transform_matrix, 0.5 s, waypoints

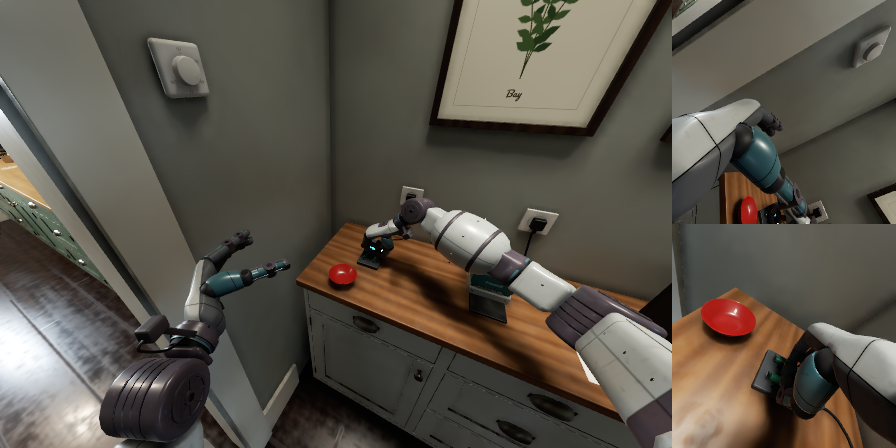R 782 -379 35, 0 0 -100, 74 67 0, 0, tips 24 49 133, 28 65 136, 9 54 89. L 585 10 311, 49 -87 8, -87 -49 4, 119, tips 21 13 152, 30 -130 154, 6 -130 154. Camera 194 -27 607, 80 -26 -54, -31 -95 0
right matrix: -0.668 0.745 0.004 0.782 0.745 0.668 0.002 -0.379 -0.001 0.004 -1.000 0.035; gripper: 0.000; thumb: 0.024 0.049 0.133; index: 0.028 0.065 0.136; middle: 0.009 0.054 0.089
left matrix: -0.008 -0.871 0.491 0.585 0.087 -0.490 -0.868 0.010 0.996 0.036 0.080 0.311; gripper: 0.119; thumb: 0.021 0.013 0.152; index: 0.030 -0.130 0.154; middle: 0.006 -0.130 0.154

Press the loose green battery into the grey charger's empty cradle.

right matrix: -0.667 0.745 0.003 0.782 0.745 0.667 -0.005 -0.378 -0.006 -0.001 -1.000 0.019; thumb: 0.025 0.057 0.128; index: 0.029 0.056 0.130; middle: 0.009 0.054 0.084
left matrix: -0.008 -0.871 0.491 0.585 0.087 -0.489 -0.868 0.010 0.996 0.036 0.080 0.311
